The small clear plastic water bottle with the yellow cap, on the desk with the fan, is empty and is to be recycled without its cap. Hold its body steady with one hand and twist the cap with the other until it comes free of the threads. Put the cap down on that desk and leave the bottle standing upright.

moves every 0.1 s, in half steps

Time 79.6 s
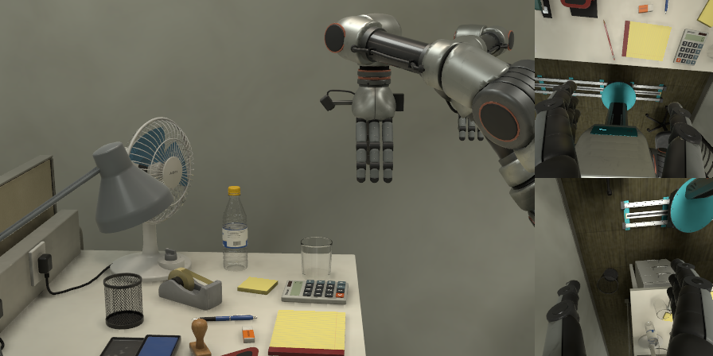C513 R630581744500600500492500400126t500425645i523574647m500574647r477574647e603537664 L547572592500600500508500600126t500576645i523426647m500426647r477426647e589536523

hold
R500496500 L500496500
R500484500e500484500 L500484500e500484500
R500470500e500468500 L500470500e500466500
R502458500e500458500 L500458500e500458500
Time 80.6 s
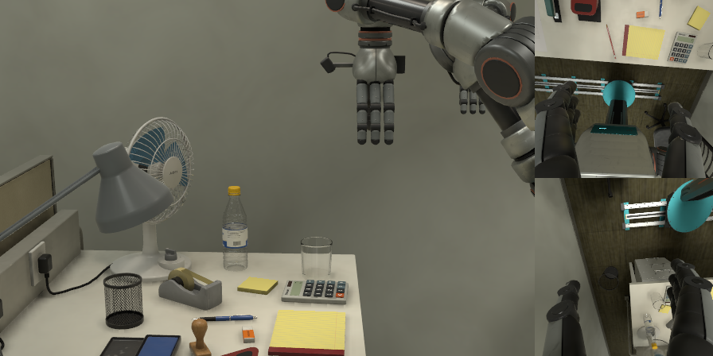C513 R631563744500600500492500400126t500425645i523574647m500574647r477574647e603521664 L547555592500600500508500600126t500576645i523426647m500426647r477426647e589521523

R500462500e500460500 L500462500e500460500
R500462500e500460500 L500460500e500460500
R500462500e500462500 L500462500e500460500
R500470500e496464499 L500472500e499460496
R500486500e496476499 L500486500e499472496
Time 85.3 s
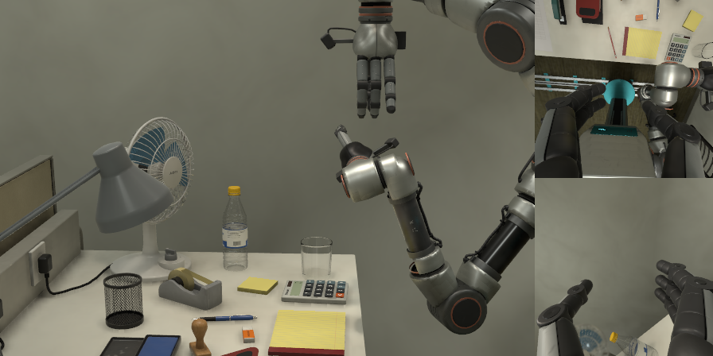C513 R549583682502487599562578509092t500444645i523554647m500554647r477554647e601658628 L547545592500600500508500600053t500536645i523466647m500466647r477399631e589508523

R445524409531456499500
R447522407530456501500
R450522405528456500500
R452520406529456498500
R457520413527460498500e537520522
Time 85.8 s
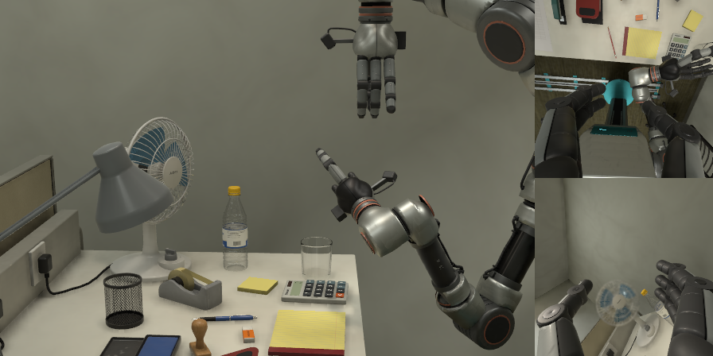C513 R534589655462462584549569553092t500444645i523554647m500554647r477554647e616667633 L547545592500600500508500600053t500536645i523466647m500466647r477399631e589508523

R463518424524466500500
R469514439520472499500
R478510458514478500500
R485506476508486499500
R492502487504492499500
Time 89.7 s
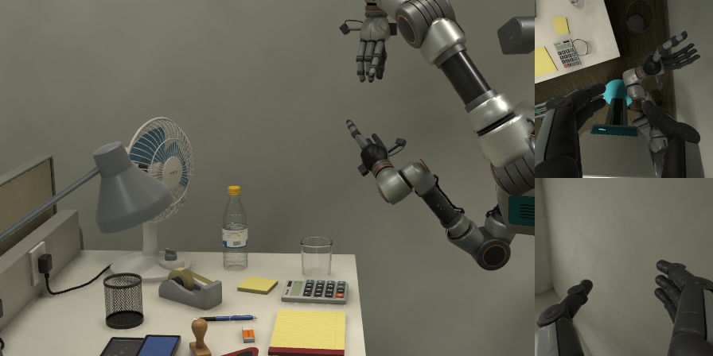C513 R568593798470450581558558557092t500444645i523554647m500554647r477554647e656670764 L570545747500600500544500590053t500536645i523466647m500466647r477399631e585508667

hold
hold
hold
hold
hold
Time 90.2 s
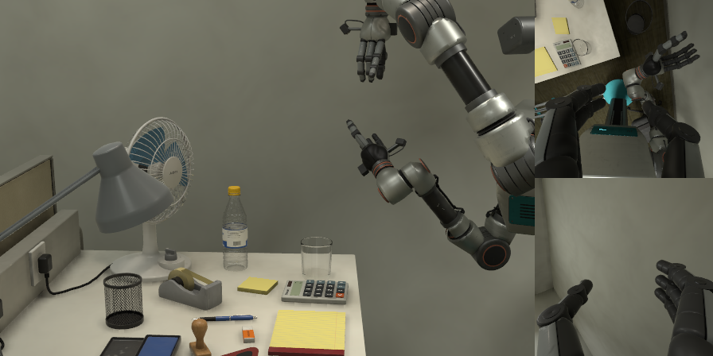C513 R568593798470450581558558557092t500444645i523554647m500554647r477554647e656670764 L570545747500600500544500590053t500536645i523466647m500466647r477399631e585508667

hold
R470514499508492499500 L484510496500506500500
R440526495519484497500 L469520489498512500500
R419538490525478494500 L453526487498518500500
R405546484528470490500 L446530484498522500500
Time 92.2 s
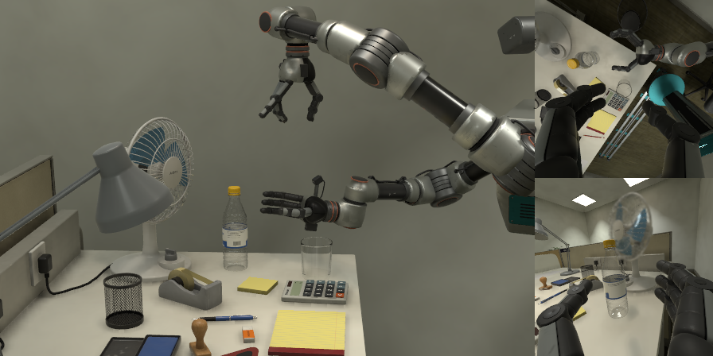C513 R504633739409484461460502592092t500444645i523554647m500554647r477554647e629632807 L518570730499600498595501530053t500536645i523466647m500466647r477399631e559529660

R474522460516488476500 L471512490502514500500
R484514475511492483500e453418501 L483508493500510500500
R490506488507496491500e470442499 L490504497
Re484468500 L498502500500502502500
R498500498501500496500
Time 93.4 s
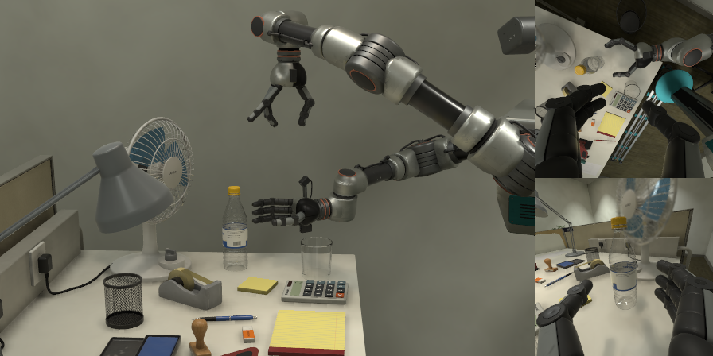C513 R499637733411500455455500589092t500444645i523554647m500554647r477554647e618613807 L513572728499600499598502522053t500536645i523466647m500466647r477399631e557532660

hold
hold
hold
R485500490
R469502479t500503500i500497500m500497500r500497500
R456506473t500506500i500495500m500495500r500495500
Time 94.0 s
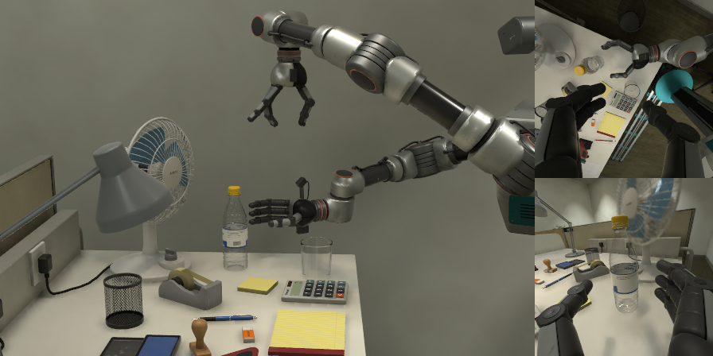C513 R496637730411500455455500589092t500445645i523554647m500554647r477554647e615614803 L513572728498600498598502522053t500536645i523466647m500466647r477399631e557532660

R450508472i500495500m500495500r500495500
R449508474i500495500m500495500r500495500
R455510477i500495500m500495500r500495500
R465510480t500502500
R472508486t500502500i500498500m500498500
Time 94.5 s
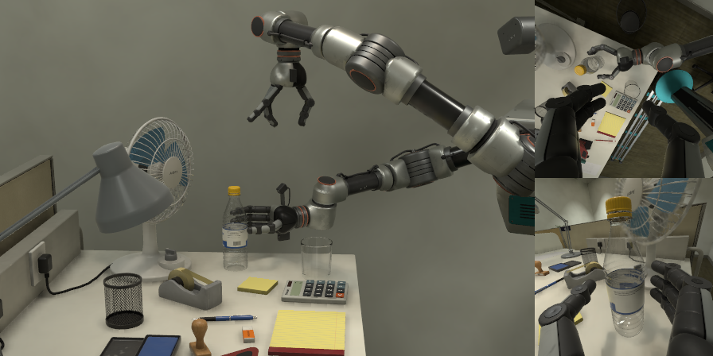C513 R483640723411500455455500589079t500450645i523546646m500546646r477546647e609618788 L513572728499600499598502522053t500536645i523466647m500466647r477399631e557532660

R481506491t500499500
R489506494t500504500i500497500m500497500r500497500
Rt500502500i500499500m500499500r500499500
Rt500504500i500498500m500498500r500498500
Rt500501500i500501500m500501500r500501500
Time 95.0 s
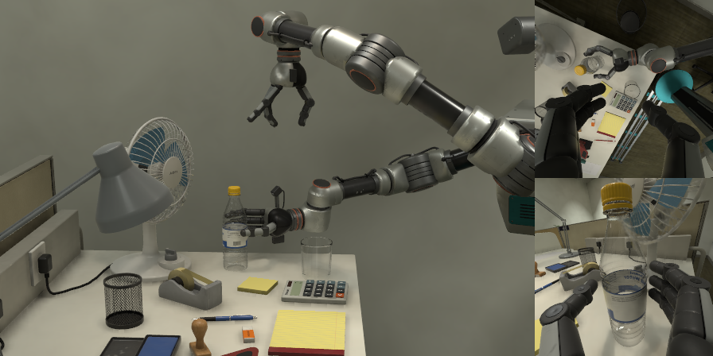C513 R480641722411500455455500589075t500453645i523545647m500545647r477545647e608619783 L513572728499600499598502522053t500536645i523466647m500466647r477399631e557532660

hold
Rt500502500i500497500m500497500r500497500 Lt500497500i500503500m500503500r500498498
R498498500t500505500i500495500m500495500r500495500 Lr500499499
Lt500490498i500508499m500508499r500501501
R498498500t500505500i500495500m500495500r500495500 Lt500498500i500502500m500502500r500498498
Rt500505500i500495500m500495500r500495500 Lr500497497
Rt500505500i500495500m500495500r500495500 Lr500497497
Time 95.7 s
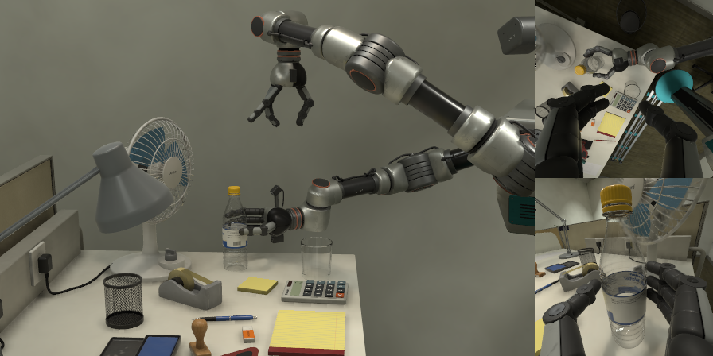C513 R480640722411500455455500589065t500457645i523539647m500539647r477539647e607619783 L513572728499600499598502522042t500531644i523471646m500471646r477400632e557532660

Rt500505500i500495500m500495500r500495500 L498502500500502500500r500497497
Rt500500501i500495500m500495500r500495500 L485508494500510500500i500499500m500499500r500496497
Rt500504500i500498500m500498500r500498500 L467516489500518500500
Rt500514498i500495499m500495499r500495499 L456526483500526498500r500497498
Rt500525494i500491498m500491498r500491498 L450532480500530498500
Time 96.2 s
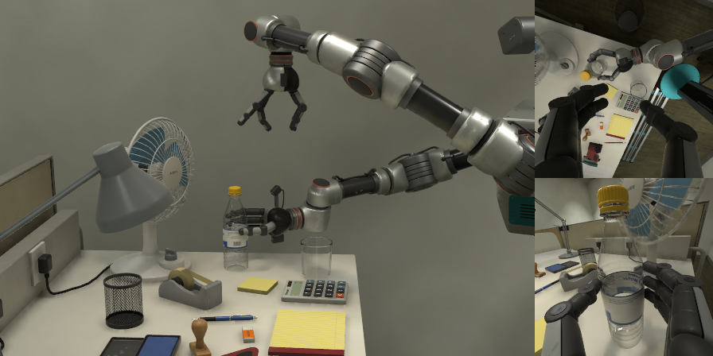C513 R480640722411500455455500589058t500460645i523535647m500535647r477535647e607619783 L507575726499600499600501509045t500532645i523469647m500469647r477397629e555535661

R502494498t500526494i500489498m500489498r500489498 L448538480502532500500
R507486497t500526494i500486498m500486498r500486498 L452542481502534502500
R513484496t500524494 L456546481500534500500
R519486495i500485497m500485497r500485497 L458550484500532500500
R523494495i500487497r500487497 L460558484500532500500
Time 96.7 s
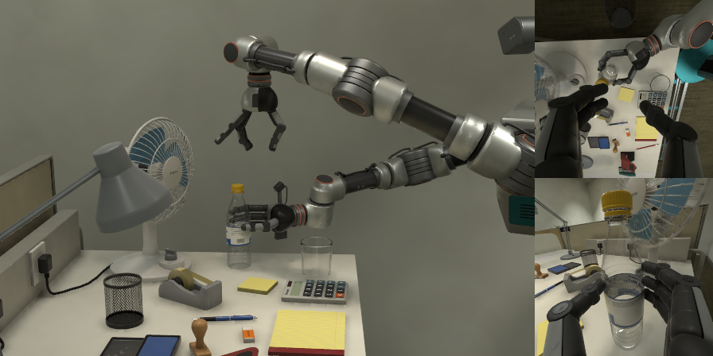C513 R483637721411500455455500589051t500465644i523533646m500533646r477533646e607615787 L494587720500600500597500477045t500532645i523469647m500469647r477398630e550545661

R525500494 L464562482500532500500
R523506493 L470562483500528500500
R521510493 L477556489500524500500
R515512496 L487538494500516500500
R508510499 L494518497500508500500
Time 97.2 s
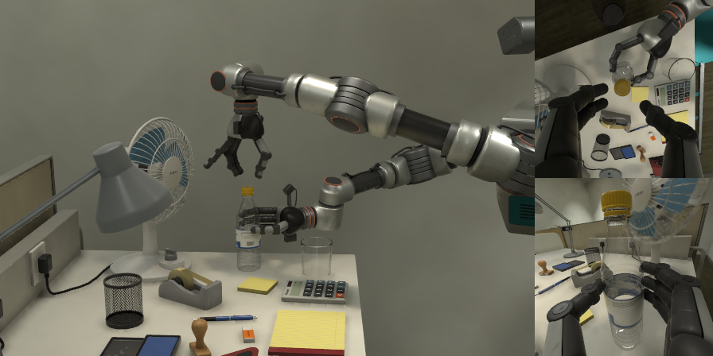C513 R488639720411500455455500589051t500465644i523532646m500533646r477533646e609616791 L486602717500600500589500454045t500532645i523469647m500469647r477398630e546554659

R504506499 L498506498
R502508500 L500504500
hold
hold
L498500500
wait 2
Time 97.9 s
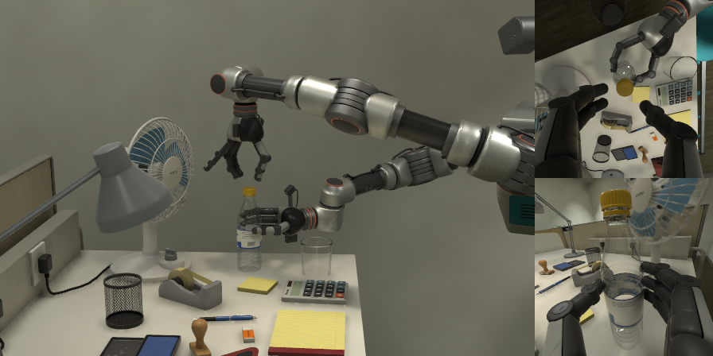C513 R489639720411499455455500589051t500465644i523532646m500533646r477533646e610616791 L486604716500600500588500453045t500532645i523469647m500469647r477398630e546555659

hold
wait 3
L498518502t500499500i500501500m500501500
L498534502500502502500t500493499i500505499m500505499r500501500
L498540502t500498500i500502500m500502500r500499499
L500536502t500495500i500505500m500505500
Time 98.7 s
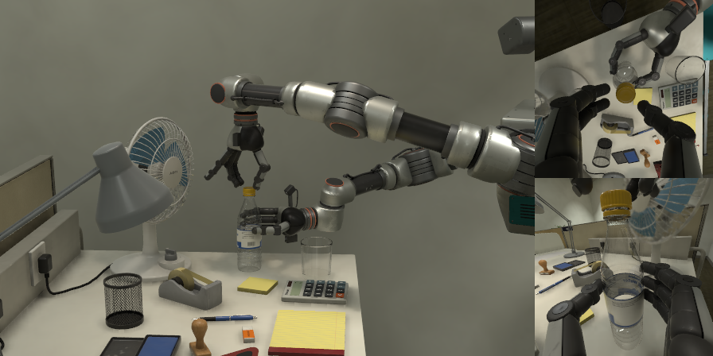C513 R489639720411499455455500589051t500465644i523532646m500533646r477533646e610616791 L486610717499600500588500453040t500529645i523472646m500472646r477400632e545556658

L500526502t500496500i500504500m500504500
R502508500 L500516500t500495500i500505500m500505500
Lt500494499i500505499m500505499r500499499
L498502500t500484495i500512497m500512497r500502501
Lt500497500i500504500m500504500r500498498
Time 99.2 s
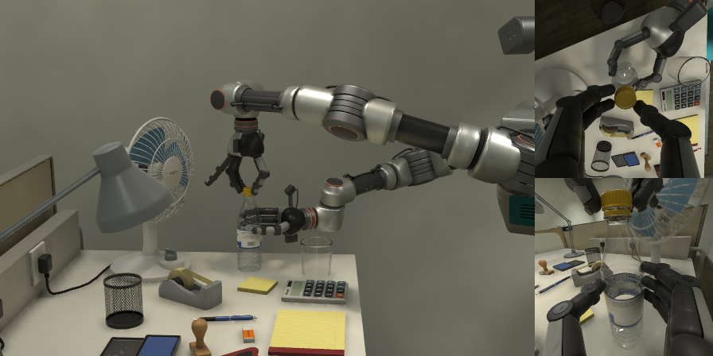C513 R489639720411499455455500589051t500465644i523532646m500533646r477533646e610616791 L486613717499600500588500453022t500521644i523481645m500481645r477402633e544558657

Lt500502501i500503501m500503501
Lt500495499i500502500m500502500r500496496
Lt500482493i500511496m500511496r500500499
Lt500472487i500519492m500519492r500503503
Lt500473487i500520492m500519492r500505504
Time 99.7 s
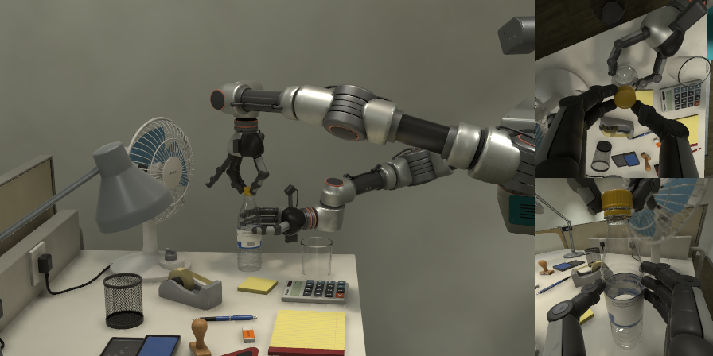C513 R489639720411499455455500589051t500465644i523532646m500533646r477533646e610616791 L486613717499600500588500452017t500519643i523483645m500484645r477404635e544558657

L498500500500498500500t500474487i500522491m500520492r500505504
L500500500500488500500r500505504
L500500500500476500500r500504503
L502500500500468498500r500503502
L502500500500462498500
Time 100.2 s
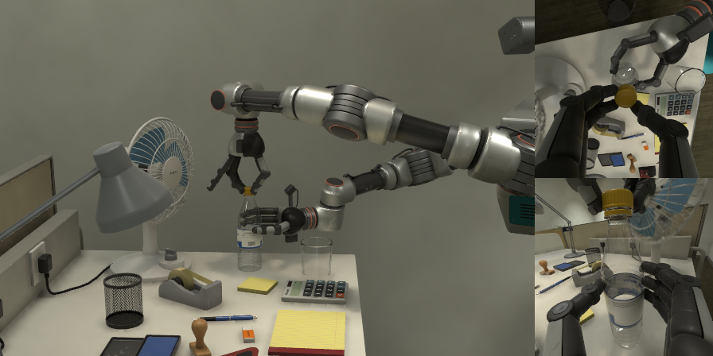C513 R489639720411499455455500589051t500465644i523533646m500533646r477533646e610617791 L487613716500600500595500470014t500518643i523483645m500487645r477410640e544557656

L502500500500458500500
L504500501500454500500i500522491m500515494r500501501
L504500501500452500500
L504500503500452500500t500477489i500525489m500509496
L504498503500452500500t500477489i500523491m500511495
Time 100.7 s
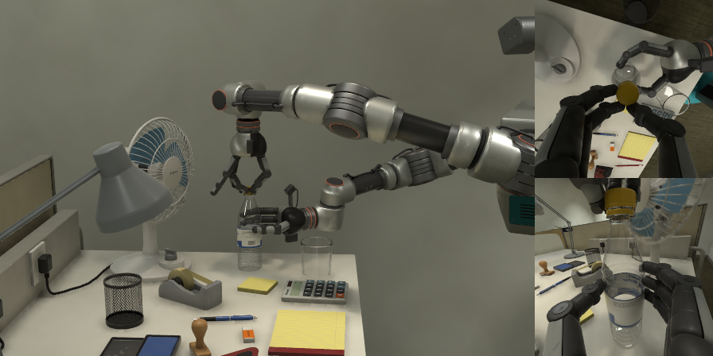C513 R489639721411499455455501589051t500466644i523534646m500534646r477533646e610617791 L488613716499600500599501514000t500511641i523484645m500496641r477412641e544556655

L503498505500456498500
L503498505500474498500t500480489i500523491m500510496r500499499
Lt500480489
hold
L499500504502500500500t500480489i500523490m500511495
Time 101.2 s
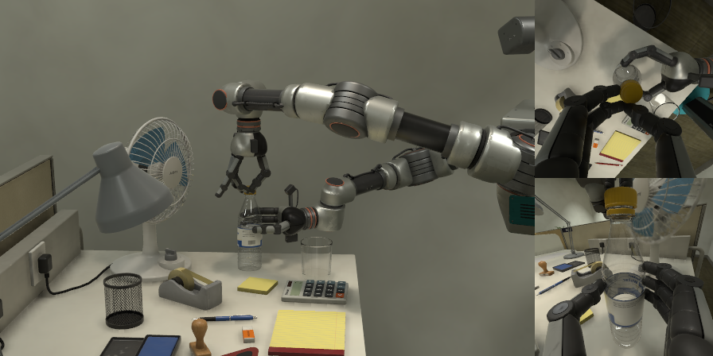C513 R489639721410499456456501590051t500466644i523534646m500534646r477533646e610617792 L488613716499600499595501530000t500507641i523489645m500494643r477415643e544556655

Lt500481489m500513494
Lt500482490i500519491
L498502500500500500500t500482490m500516493
R495510491502498498500 Li500516492
Lm500518492
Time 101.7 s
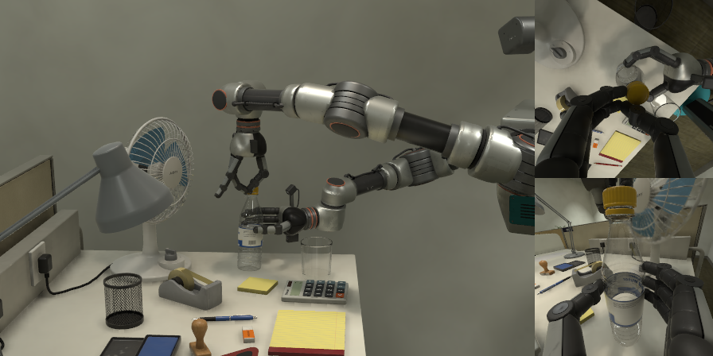C513 R490639720411499455455500589050t500466644i523534646m500534646r477533646e610617792 L487613715499600500595501531000t500503640i523496643m500492644r477416643e544556654

Lt500483490
hold
Lt500490494i500508496m500512495
Lt500510501i500490501m500495500r500490493
Lt500525504i500480503m500479503r500484488
Lt500527504i500473503m500477503r500485489
Lt500533504
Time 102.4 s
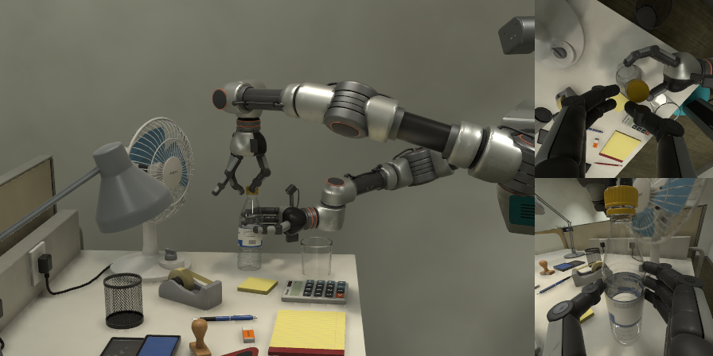C513 R490639721411499455455500589050t500466644i523534646m500534646r477533646e610617792 L488613715499600500595501531020t500515642i523481646m500477646r477407637e544556654

Lt500530502r500494495
Lt500523501i500496500m500497500r500496497
L498502502500502500500t500506500r500496497
R500508500 L497500504500530498500t500495500
L497500506500566498500t500491500r500496496
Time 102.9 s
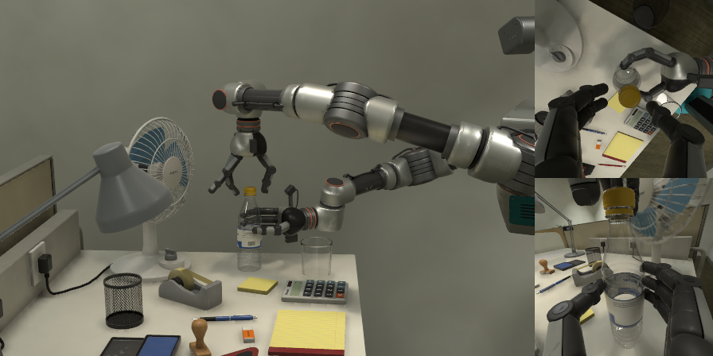C513 R489639720411500455455499589051t500466644i523534646m500534646r477533646e610616791 L488613716499600500598501521054t500540645i523469647m500468647r477401632e544556655

L495502505500576500500t500492500
L493502503500570500500r500496496
L494502501500566500500
L494502501500562500500r500496496
L496502501500542500500
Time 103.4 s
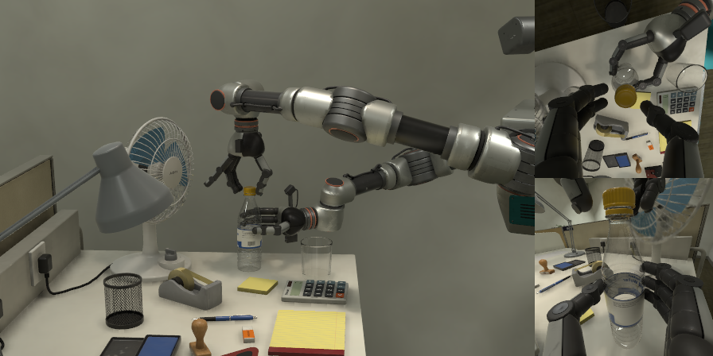C513 R489639720411500455455499589051t500466644i523534646m500534646r477533646e610616791 L486613717500600501590500456047t500533645i523469647m500468647r477401632e544559656

hold
hold
L499502504t500499500i500502500m500503499r500497497
L503502507498500500500t500497500
Lt500488498i500510498m500510498r500499499
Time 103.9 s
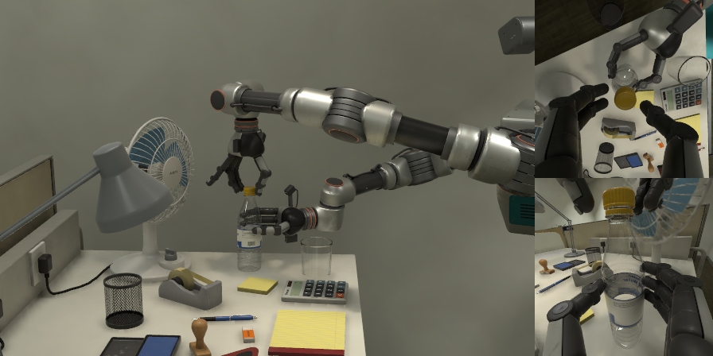C513 R489639720411500455455499589051t500466644i523534646m500534646r477533646e610616791 L487613718500600500586500450044t500532645i523470647m500470646r477401633e544559657

L500502502t500496500i500504500m500504500r500496496
Lt500496500i500504500m500504500
Lt500497501i500503501m500503501r500495496
Lm500504501
Lt500496500i500504500m500504500
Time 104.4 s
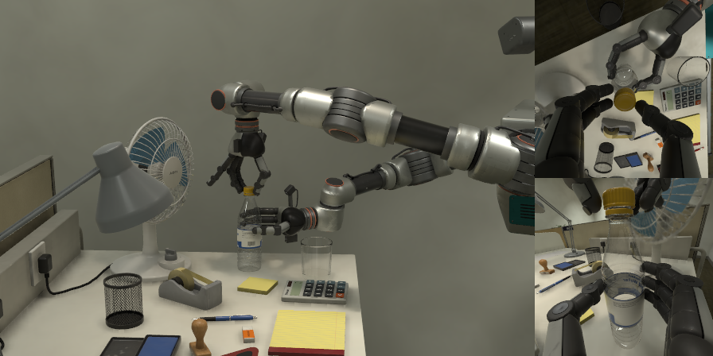C513 R489639720411500455455499589051t500466644i523534646m500534646r477533646e610616791 L487613718500600500586500450030t500525645i523477647m500477647r477400632e544559658

Lt500495500i500505500m500505500
Lt500495500i500505500m500505500
Lt500501500i500505500m500501500
Lt500501500i500505500
Li500505500
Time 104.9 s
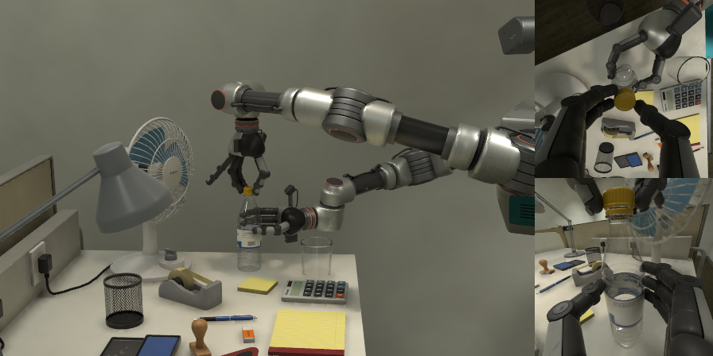C513 R489639720411500455455499589051t500466644i523534646m500534646r477533646e610616791 L487613718500600500586500450027t500524645i523484647m500480647r477399630e544559657

Lt500497499i500502499m500503499
Lt500485495i500509496m500512496r500501501
Lt500474489i500517492m500520492r500504503
Lt500472487i500520491m500521491r500507506
Lt500480492i500515494m500516494r500507505
L498500500t500478490i500517493m500518493r500506505
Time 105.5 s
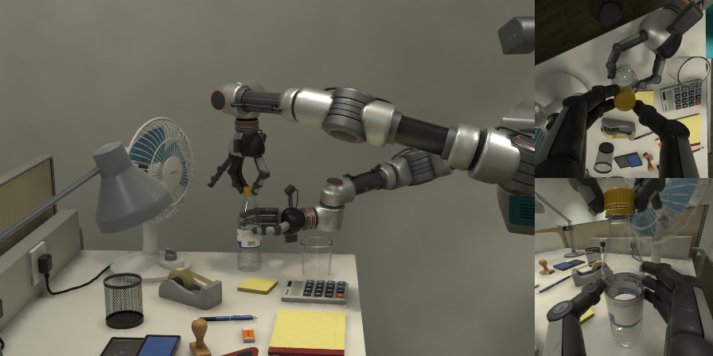C513 R489639720411500455455499589051t500466644i523534646m500534646r477533646e610616791 L487613718500600500586500450021t500521644i523485646m500482646r477406636e544559657

L496500497t500475489i500520492m500521492r500507505
L497500495t500480492i500516494m500517494r500507504
L497500495t500481492i500515494m500516494r500505503
Lr500504503
L498500498r500506503
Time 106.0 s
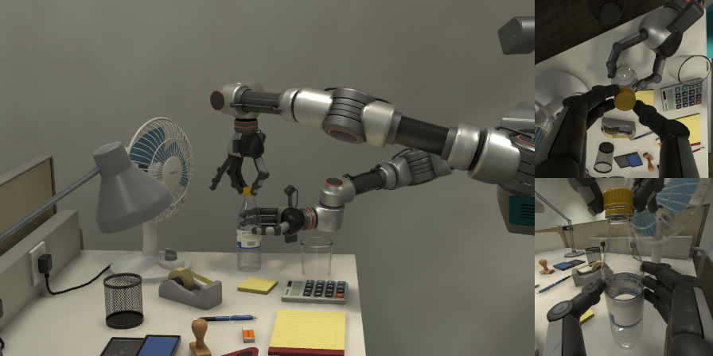C513 R489639719411500455455499589051t500466644i523533646m500533646r477533646e609616791 L486613717500600500586500450021t500521644i523485646m500482646r477413641e544559657

Lr500504502
Lr500501500
L498500500500498500500t500479491i500517493m500517494r500502501
L500500502500492500500t500481492i500516493m500516494r500503501
L502500502500486498500
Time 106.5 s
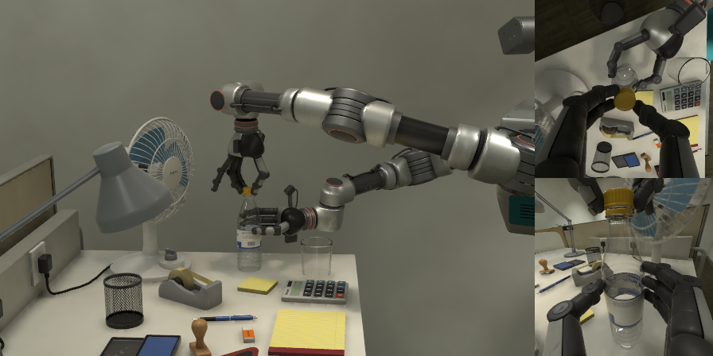C513 R489639719411500455455499589051t500466644i523533646m500533646r477533646e609616791 L486613717500600500588500452021t500521644i523485646m500482646r477418643e544559657

L502498502500480498500i500515494r500503501
L502500500500474500500r500503501
L502500498500472500500
L502498498500474500500t500478491i500516493m500519493
L500500500500484500500t500475489i500518492m500521492
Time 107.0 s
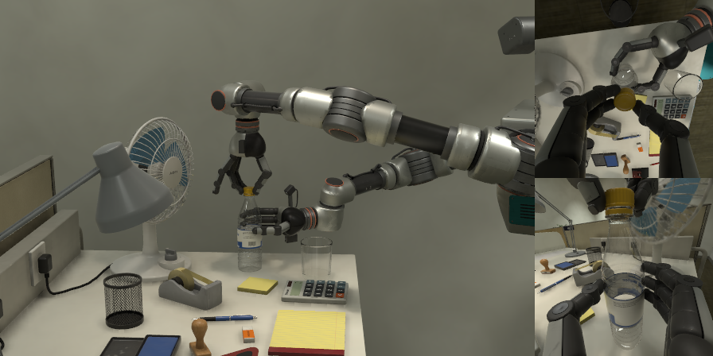C513 R489639719411500454454499589050t500466644i523533646m500533646r477533646e610616791 L487613717500600500597500474021t500520644i523486646m500482646r477422645e544558656

Lt500473487i500520490m500523490
hold
hold
L500498500500486500500
L502498500500474500500
L502498500500468500500
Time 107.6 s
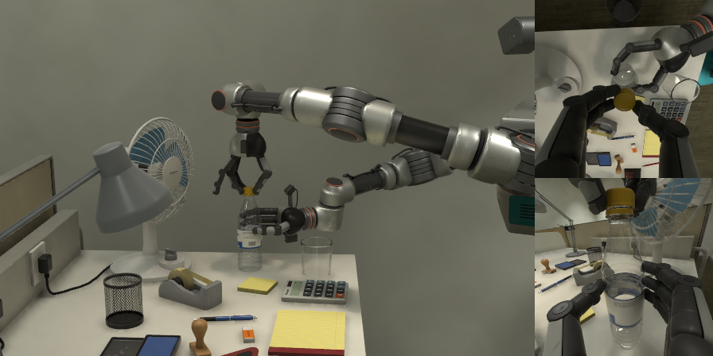C513 R489639719411500454454499589050t500466644i523534646m500534646r477533646e610616791 L488613717500600500599500483020t500520644i523486646m500482646r477422645e544558656

L502498498500464500500e502488502
L502498498500460498500
L502498500500460498500
L502500500500462500500
L502498500500464500500
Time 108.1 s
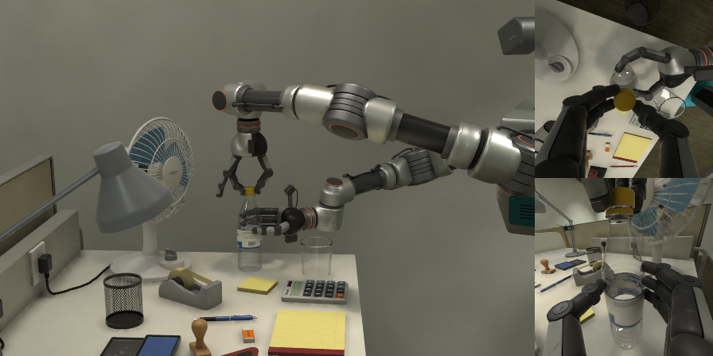C513 R489639719411500454454499589050t500466644i523534646m500534646r477533646e610616791 L488613717500600500598500517020t500520644i523486646m500482646r477422645e544556655

L502498500500478500500t500476488i500519491m500521491
Lt500481492i500515494m500516494r500502501
Lt500482492i500514494r500501501
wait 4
L500498500
hold
hold
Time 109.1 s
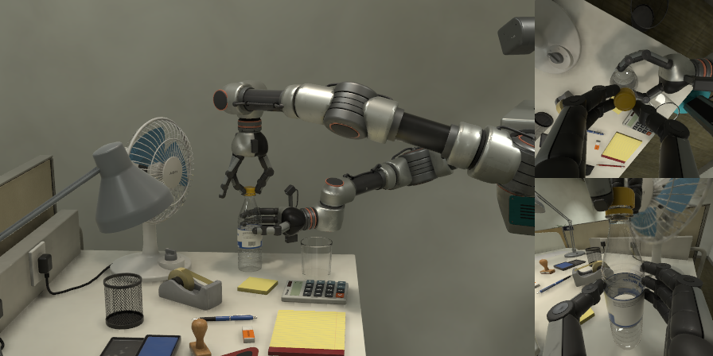C513 R489639719411500455455499589050t500466644i523534646m500533646r477533646e610616791 L489613717500600500596500527021t500520644i523486646m500482646r477423646e544556655

L502498500500476498500
L504498501500448498500
L504498503498426500500
Rt500521495i500487498r500487497 L504498503498412500500t500478491i500517493m500519493r500499499e498506502
L503496505500408500500t500476489i500519492m500521491
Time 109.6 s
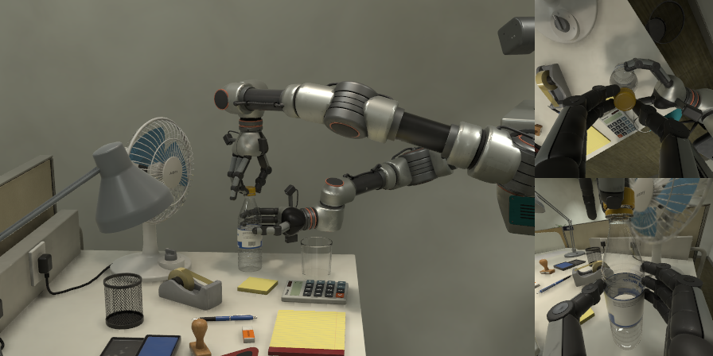C513 R489639719411500455455499589050t500466644i523533646m500533646r477533646e610616791 L490613718500600499570501572021t500520644i523486646m500482646r477423646e544556655

L503498505500406500500t500473487i500521490m500523490
L503498507500404500500
L503496507500404500500
L499496506500406500500i500520491
L497496506500406500500
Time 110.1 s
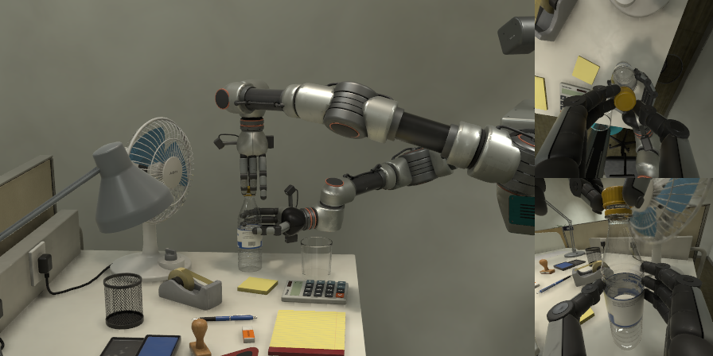C513 R489639719411500455455499589051t500465644i523533646m500533646r477533646e610616791 L490613719500600499486501599020t500520644i523486645m500482646r477422645e545556657

L497496506500404500500
L497496508500404500500
L497496506500406500500
L495496505500406500500
L493496503500406502500e499508506
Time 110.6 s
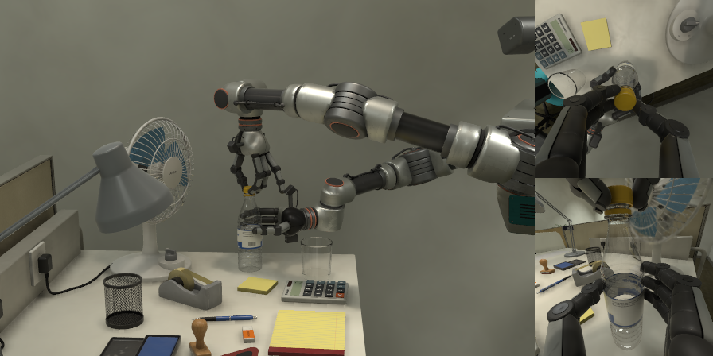C513 R489639719411500455455499589051t500465644i523533646m500533646r477533646e610616791 L489613721501600499413501550020t500520644i523486645m500482646r477422645e545557660

L493496503500406502500
L494496501500404500500
L494496499500404500500
L494496499500406500500
L492496497498406500500
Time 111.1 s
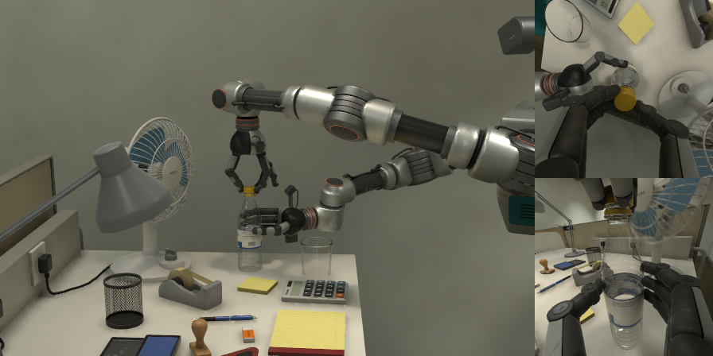C513 R489639719411500455455499589051t500465644i523533646m500533646r477532646e610616791 L487613721501600500408501462020t500520644i523486646m500482646r477422645e545559661

L494496497498406500500
L495496495500404500500
L495496493500404500500e497506493
L497496493500406500500
L497496493500406500500
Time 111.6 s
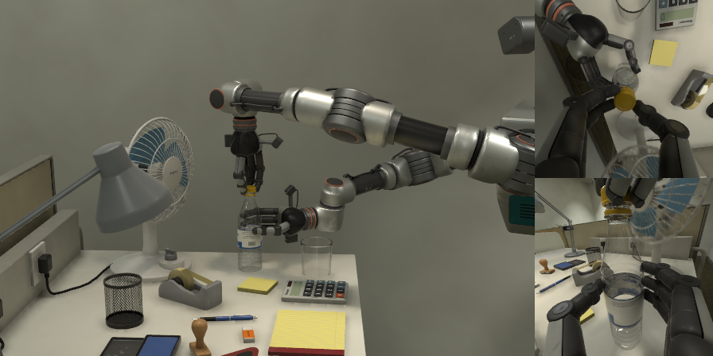C513 R489639719411500455455499589051t500465644i523533646m500533646r477532646e610616791 L486612720501600500474501404020t500520644i523486646m500482646r477422645e545560661

L499498494498406500500
L499502494498406500500
L501504494500408500500
L501502494500420500500
L501500496500440500500
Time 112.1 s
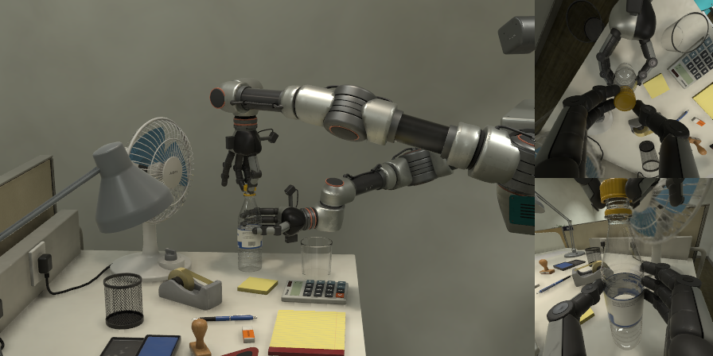C513 R489639720411500455455499589051t500465644i523533646m500533646r477532646e610616791 L486612718500600500556500417020t500520644i523486646m500482646r477422645e545558659

L500498498500466500500
L500496500
L500494502t500475489i500519492m500521491r500501501
L498494502t500481492i500514494m500516493r500502501
Li500514495m500516494r500501501
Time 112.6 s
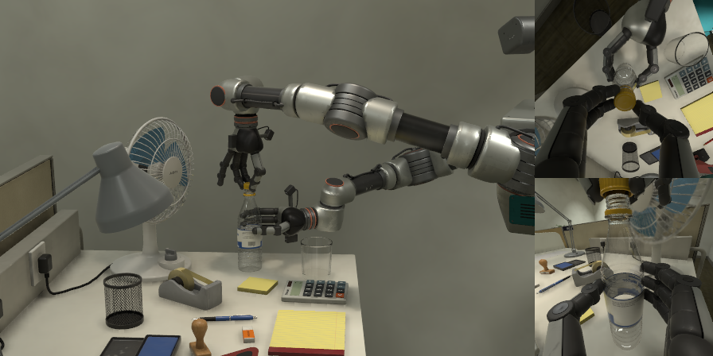C513 R489639720411500455455499589051t500465644i523533646m500533646r477532646e610616791 L486611718500600500568500427020t500520644i523486646m500482646r477423645e545557659

L498500500
hold
hold
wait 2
L498504500
hold
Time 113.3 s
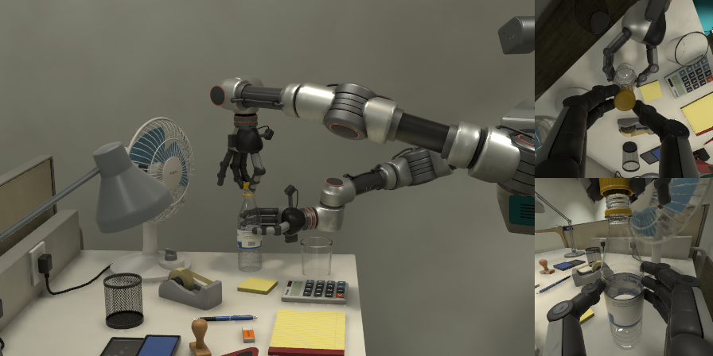C513 R489639720411500455455499589051t500465644i523533646m500533646r477532646e610616791 L486611718500600500568500426021t500520644i523485646m500482646r477423646e545557659

hold
hold
L499484480500506500500
L501470454500512500500
L503480426500514500500
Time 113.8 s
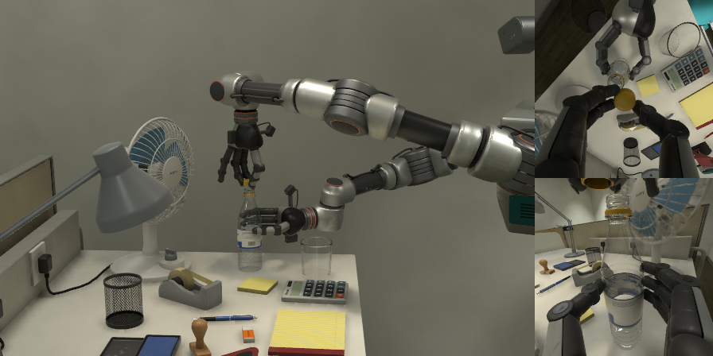C513 R489639720411500455455499589051t500465644i523533646m500533646r477532646e610616791 L487607711500600500563500422021t500520644i523485646m500482646r477423646e544554653

L502500403500514500500
L502520395500514498500e502484395
L501534397500512498500t500479491i500517493m500519492r500499499
L502542403500510500500t500482493i500515494m500517493r500500499
L504550408498510500500
